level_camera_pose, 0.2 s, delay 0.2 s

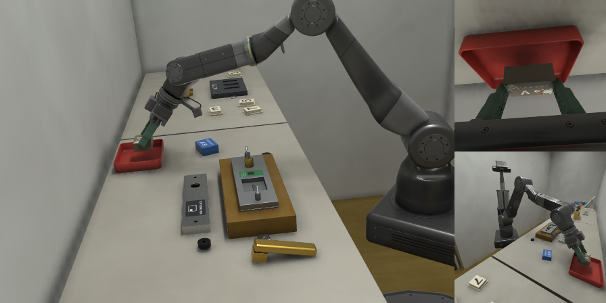R -275 471 1279, -62 78 -5, 7 0 -100, 63. Base. Camera 1394, -3 39 92, 100 9 0
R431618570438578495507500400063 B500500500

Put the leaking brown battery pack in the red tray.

R430618571438578496507500400053
